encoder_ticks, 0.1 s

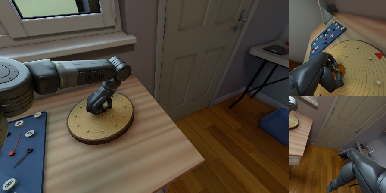R joints 169 81 -89 114 -72 115 -142, 300 -380 361, 1 0 -100, 100 0 1, 96, tips 15 -12 123, 21 106 124, 4 106 125, -13 107 122, -28 104 102. L joints 115 17 -119 65 101 -108 160, 572 220 33, -1 0 -100, 48 -87 0, 10, tips 18 -28 106, 18 -64 108, 7 -44 69, -10 -40 62, -21 -40 56. Torso joints 159. Base. Head 3 29. Camera 185 3 464, 76 5 -65, 5 -100 -1
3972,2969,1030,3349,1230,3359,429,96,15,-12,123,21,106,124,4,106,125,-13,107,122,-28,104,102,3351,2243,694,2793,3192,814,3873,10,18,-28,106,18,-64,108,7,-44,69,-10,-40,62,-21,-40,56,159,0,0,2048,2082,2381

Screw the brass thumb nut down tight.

3972,2968,1030,3349,1230,3359,429,96,15,-12,123,21,106,124,4,106,125,-13,107,122,-28,104,102,3355,2248,693,2809,3180,820,3857,0,18,-37,103,20,-54,104,7,-44,66,-10,-40,59,-21,-39,54,159,0,0,2048,2083,2380
